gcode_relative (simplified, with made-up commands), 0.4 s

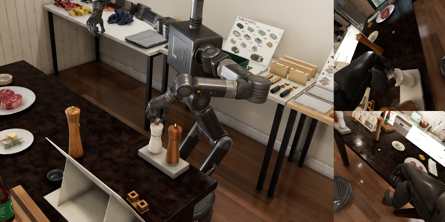R 371 -399 302, -16 20 -97, 76 64 0, 15, tips 17 26 107, 18 68 107, 6 44 74, -10 40 66, -21 39 60. L 355 377 203, 0 0 -100, -73 69 0, 18, tips 15 -29 124, 24 -62 126, 6 -62 124, -10 -41 57, -22 -41 52. Base. Camera 940 1566 1056, -40 -76 -52, -90 43 7

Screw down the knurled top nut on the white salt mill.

T1 G91 G1 X0.4 Y0.3 Z0.0 A0.0 B0.0 C0.0 S15.4
T2 G91 G1 X0.4 Y0.4 Z-0.3 A0.0 B0.0 C-43.3 S2.6
T2 M100 (ring) -0.4 -1.2 -1.1
